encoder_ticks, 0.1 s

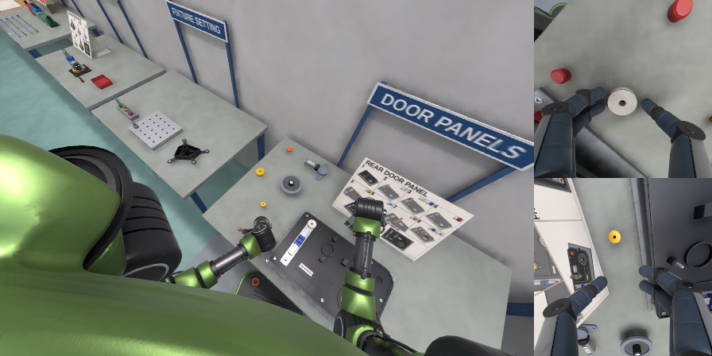R joints -5 -3 109 -20 -70 -149, 500 -219 133, 0 0 -100, -91 42 0, 43, tips 0 -31 145, 12 30 147, -12 30 146. L joints -34 -24 107 -39 -67 -106, 321 137 17, 0 0 -100, 87 49 0, 49, tips 0 34 146, 12 -32 147, -12 -32 146. Torso joints 789. Base. Camera 96 26 930, 49 20 -85, 37 -93 0
1991,2009,3282,1822,1252,350,43,0,-31,145,12,30,147,-12,30,146,1665,1770,3262,1608,1288,842,49,0,34,146,12,-32,147,-12,-32,146,789,0,0,2048

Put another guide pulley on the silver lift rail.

1991,2009,3282,1822,1252,350,44,0,-31,146,12,30,147,-12,30,146,1665,1771,3261,1608,1287,842,43,0,29,146,12,-27,147,-12,-27,146,789,0,0,2048
